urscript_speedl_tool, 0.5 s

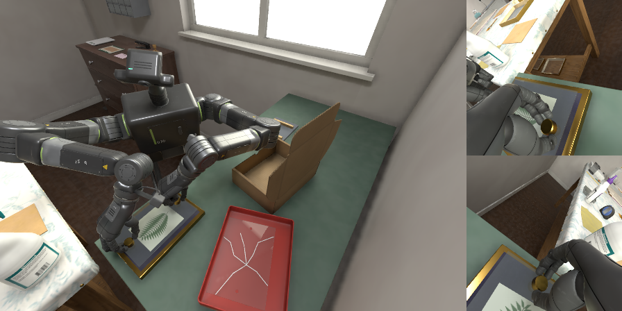R -298 571 268, 0 100 1, -60 0 -80, 22, tips 15 28 125, 24 64 125, 6 65 125, -10 43 56, -22 42 51. L -192 573 408, 1 100 1, 97 -1 23, 22, tips 15 -28 125, 24 -65 126, 5 -65 125, -10 -42 56, -22 -42 51. Base. Camera 605, -1 68 73, 100 1 0

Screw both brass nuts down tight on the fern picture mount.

speedl(in_tool([0.000, 0.000, -0.001, 0.00, 0.00, -1.84]), a=5) # right
rq_move(184) # right
set_thumb([0.000, 0.000, 0.000]) # right
set_index([0.000, 0.006, 0.000]) # right
set_middle([0.000, 0.002, 0.000]) # right
set_ring([0.001, -0.001, 0.009]) # right
set_little([-0.001, -0.004, 0.009]) # right
speedl(in_tool([0.002, -0.001, -0.001, 0.00, 0.01, -1.82]), a=5) # left
rq_move(181) # left
set_thumb([-0.001, 0.004, 0.000]) # left
set_index([0.000, -0.008, 0.000]) # left
set_middle([0.002, -0.005, 0.000]) # left
set_ring([0.000, 0.004, 0.012]) # left
set_little([-0.002, 0.001, 0.008]) # left
set_base([0.000, 0.000, 0.000])
